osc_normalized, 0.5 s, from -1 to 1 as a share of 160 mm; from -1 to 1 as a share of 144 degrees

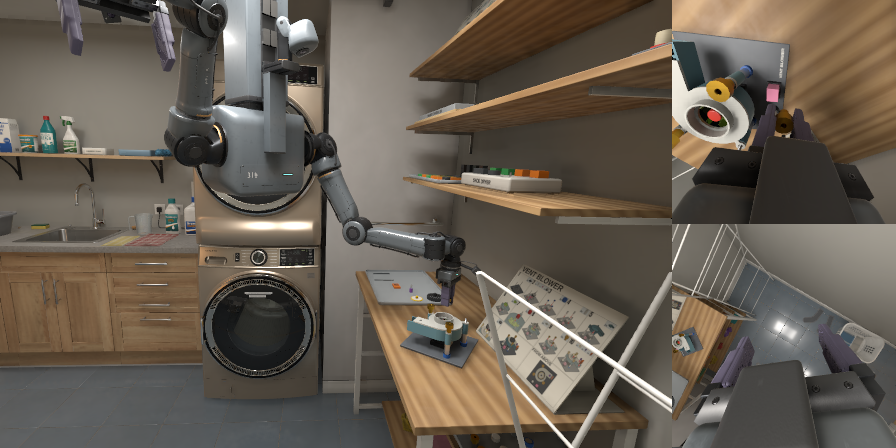R 508 -500 1645, 43 0 -90, 0 -100 0, 94. L 487 483 1012, 0 0 -100, -11 99 0, 25. Base. Camera 1054 -633 1515, -71 68 -19, 69 72 3

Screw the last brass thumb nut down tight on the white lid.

[0.000, 0.000, 0.000, 0.000, 0.000, 0.000, -1.00, 0.565, -0.305, 0.069, -0.001, -0.002, 0.147, 1.00, 0.000, 0.000, 0.000]
